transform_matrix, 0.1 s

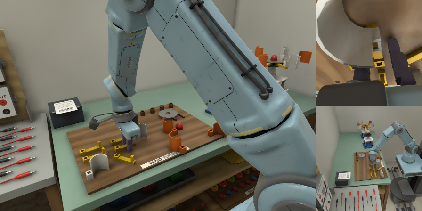R 518 118 26, 0 1 -100, -100 -3 0, 25. Base. Camera -38 291 417, 80 -43 -42, -48 -87 -3
matrix: 0.031 -1.000 0.003 0.518 -0.999 -0.031 0.013 0.118 -0.013 -0.003 -1.000 0.026; gripper: 0.025
base: 0.000 0.000 0.000

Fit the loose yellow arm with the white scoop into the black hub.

matrix: 0.031 -1.000 0.003 0.516 -0.999 -0.031 0.013 0.127 -0.013 -0.004 -1.000 0.023; gripper: 0.023
